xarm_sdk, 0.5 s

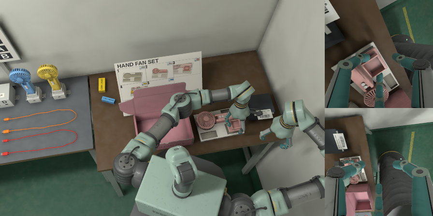R 392 -293 1072, 0 0 -100, -99 11 0, 73, tips 0 -44 147, 39 22 146, -38 22 146. L 493 -151 875, -22 -13 -97, -82 -52 26, 57, tips 0 43 146, 30 -15 149, -30 -15 149. Base. Camera -235 -25 2299, 43 16 -89, 34 -94 0
right.set_servo_cartesian([391.6, -293.2, 1072.3, -179.8, 0.1, -96.1])
right.set_gripper_position(436)
right.move_thumb(0.0, -44.4, 146.8)
right.move_index(38.7, 22.1, 146.3)
right.move_middle(-38.3, 22.2, 146.5)
left.set_servo_cartesian([492.5, -151.1, 875.3, 165.2, 0.1, -57.8])
left.set_gripper_position(341)
left.move_thumb(0.0, 42.8, 146.4)
left.move_index(29.8, -14.9, 148.6)
left.move_middle(-29.9, -14.8, 148.6)
base.move(0.0, 0.0, 0.0)

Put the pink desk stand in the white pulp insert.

right.set_servo_cartesian([391.7, -293.1, 1072.3, -179.8, 0.0, -96.1])
right.set_gripper_position(435)
right.move_thumb(0.0, -44.5, 146.9)
right.move_index(38.5, 21.8, 146.2)
right.move_middle(-38.5, 21.7, 146.4)
left.set_servo_cartesian([495.3, -148.8, 848.1, 165.3, -0.8, -57.8])
left.set_gripper_position(250)
left.move_thumb(0.0, 43.0, 146.5)
left.move_index(20.8, -13.7, 146.9)
left.move_middle(-21.0, -13.7, 146.8)
